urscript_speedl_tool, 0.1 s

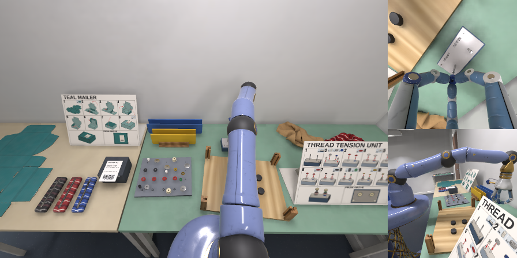R 259 674 676, 1 99 -15, -8 15 99, 12, tips 0 -14 132, 13 6 132, -12 6 132. Base. Camera 787, 0 69 72, 100 0 0

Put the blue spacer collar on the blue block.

speedl(in_tool([0.002, -0.017, 0.005, 0.07, -0.01, 0.01]), a=5)
rq_move(255)
set_thumb([0.000, 0.000, 0.000])
set_index([0.000, 0.000, 0.000])
set_middle([0.000, 0.000, 0.000])
set_base([0.000, 0.000, 0.00])
